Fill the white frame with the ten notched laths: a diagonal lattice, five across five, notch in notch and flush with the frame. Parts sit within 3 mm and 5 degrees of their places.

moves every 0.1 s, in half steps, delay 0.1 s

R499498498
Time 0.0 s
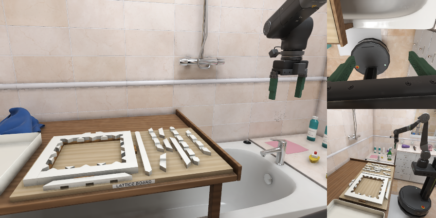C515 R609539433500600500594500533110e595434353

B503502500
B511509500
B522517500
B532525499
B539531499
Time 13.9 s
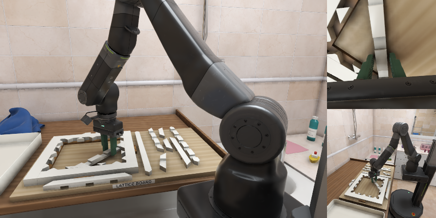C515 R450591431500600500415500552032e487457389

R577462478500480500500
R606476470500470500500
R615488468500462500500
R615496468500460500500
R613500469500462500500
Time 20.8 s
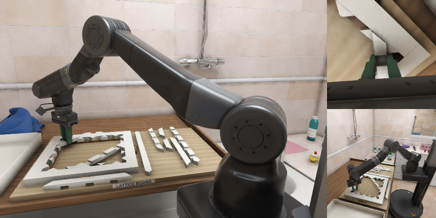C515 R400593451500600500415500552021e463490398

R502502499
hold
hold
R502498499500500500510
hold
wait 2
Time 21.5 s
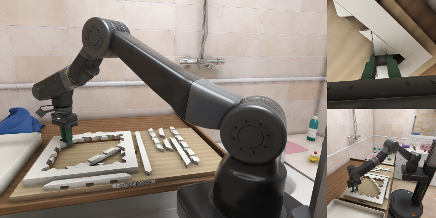C515 R400593451501600500415500552021e463491398

hold
hold
R504486502500502500500
R505462503500506500500
R513452523500520500500
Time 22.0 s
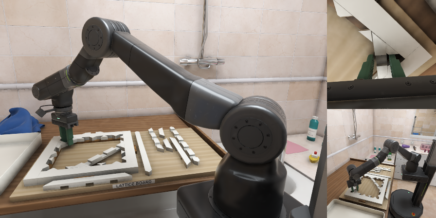C515 R400591452501600500415501553031e464489398

R525458554501542502500
R532476569500556500500
R531488568500560500500
R528498564500558500500
R527502560500552500500
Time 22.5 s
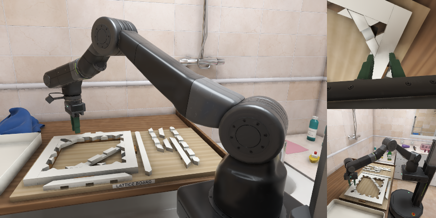C515 R407584467500600500447500585031e468491407

R525506551500542500500
R519506541501528502500
R514510527501518502500
R507514512500510500500
R505514503
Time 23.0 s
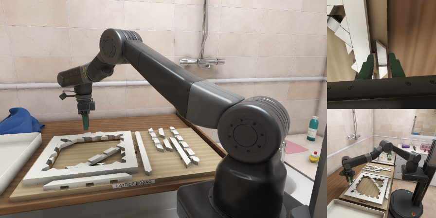C515 R411587479500600500475500597031e469497413

hold
R503498500
hold
hold
R503510498
R503522498500498500500
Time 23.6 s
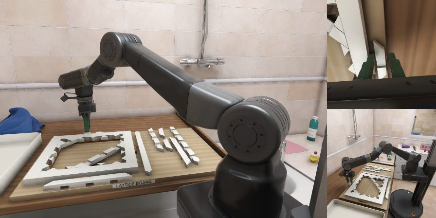C515 R412589479500600500476500597031e469498414

R503522498
R503512498
hold
hold
R502498499501500502469
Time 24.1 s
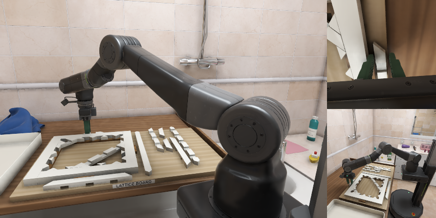C515 R412593479500600500475500597031e469500414

hold
hold
hold
hold
hold
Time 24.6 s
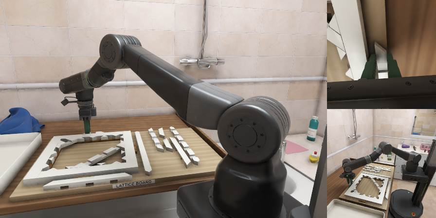C515 R412593479500600500475500597021e469499414

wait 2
R503472498500502500500
R509446493500508500500
R531446465500528500500
R554466439500552500500
R561480432500562500500
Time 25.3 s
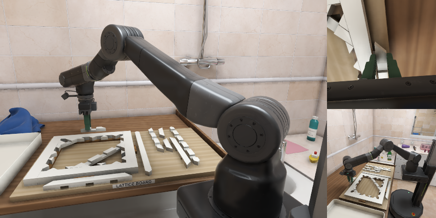C515 R416584474500600500491500600021e474484409

R556490438499564498500
R549496443499566498500
R546498446499566498500
R546498448499566498500
R546498451500566500500
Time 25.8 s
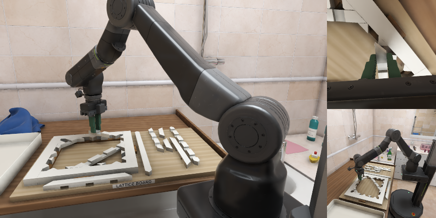C515 R430583458500600500552500586021e481468400

R544498452500566500500
R543496451500566500500
R541498452500566500500
R543498451500564500500
R546498451500564500500
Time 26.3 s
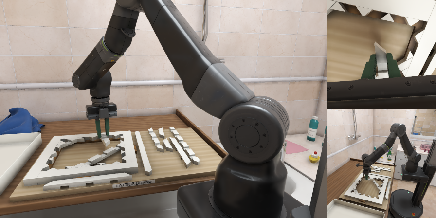C515 R442582445500600501593500538021e487459393

R547498450498566501500
R547498447498566501500
R548498444499564498500
R549500443499560498500
R549502446500554500500
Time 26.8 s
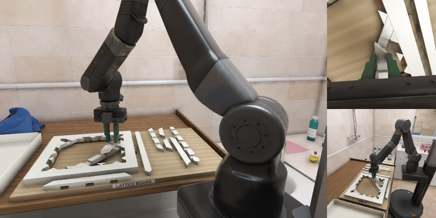C515 R455583430501600500597500477021e493451386

R541504455500540500500
R531506465500526500500
R521510478500516500500
R513512487500510500500
R508508494
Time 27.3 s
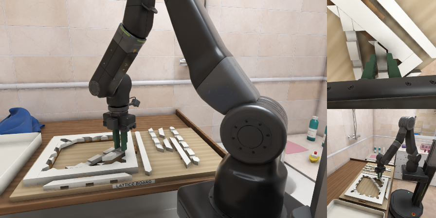C515 R463585421500600500586500449021e495448383

hold
hold
R498500497
R495502494
R498504494
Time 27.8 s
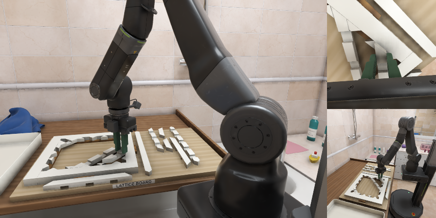C515 R463586420501600500586500448021e495448382

R500506497
R500506500498500501500
R501504502
R502504503
R502506503
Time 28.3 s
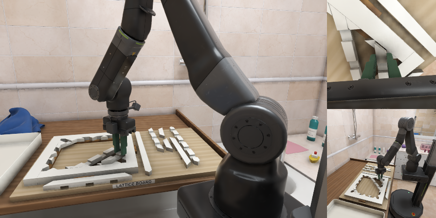C515 R463587419500600500586500448021e494449383

R504506502501500502500
R506506501
R503504498
R502506499
R500506500
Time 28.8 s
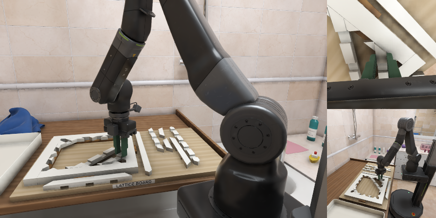C515 R463589420500600500586500448021e493450384

hold
hold
hold
R502498499500500500510
hold
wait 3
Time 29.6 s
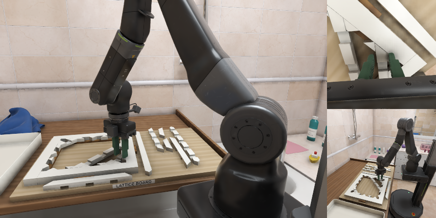C515 R463590420500600500585500448031e492451384

hold
R504496499
R506488498
R512488493
R522496485
R524506486
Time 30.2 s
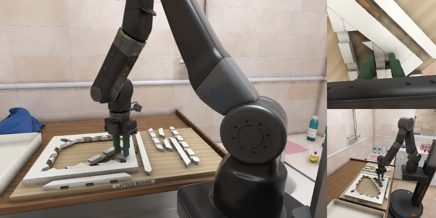C515 R465588418500600500585500448031e494449383

R514512492
R511500504500498500500
R521476519500494500500
R542466543500486500500
R567474569500476500500
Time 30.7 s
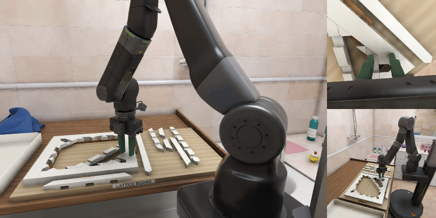C515 R471585422500600500588500453031e499447384

R583488585500466500500
R586494590500460500500
R588498588502458499500
R588498591502456499500
R588500591502456499500
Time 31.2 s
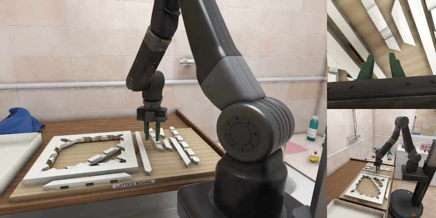C515 R494584447500600500599500489031e511447399

R586500590502458499500
R580502582502464499500
R569504568502472499500
R552506553502480499500
R538508539500488500500
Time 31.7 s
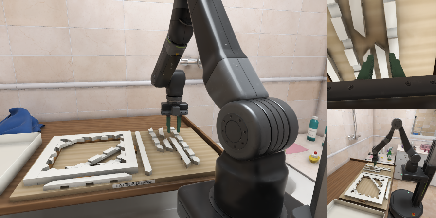C515 R514585468500600500598500519031e521452412

R525512526500492500500
R514516514
R507514505502498499500
hold
R502500499
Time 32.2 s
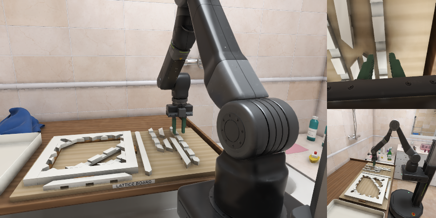C515 R518588472500600500597500523031e523455417

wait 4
R499500498
hold
hold
R500498497
hold
R500500497
R502510496
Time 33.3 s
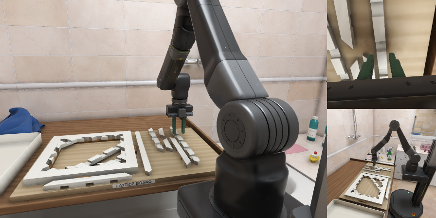C515 R518588472500600500597500523031e522455417

R502520496
R503526498
R502526499
R500516497
R500506497
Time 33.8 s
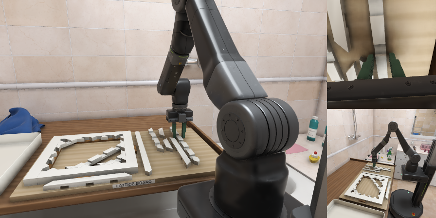C515 R518595471500600500597500523031e521458420

hold
hold
R500500500500500500469
hold
hold
hold
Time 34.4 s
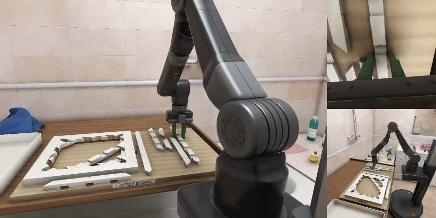C515 R518595472500600500597500523025e521459421

hold
hold
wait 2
R499468498
R489444493500504500500
R450448479500512500500
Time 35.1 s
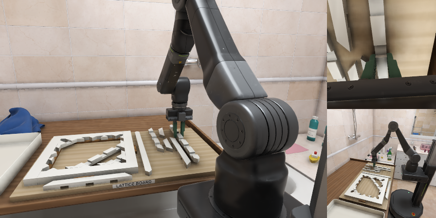C515 R517589471500600500598500522021e522455417

R404468466500520500500
R384484459500526500500
R381494456500532500500
R381498456500536500500
R381498459498538501500
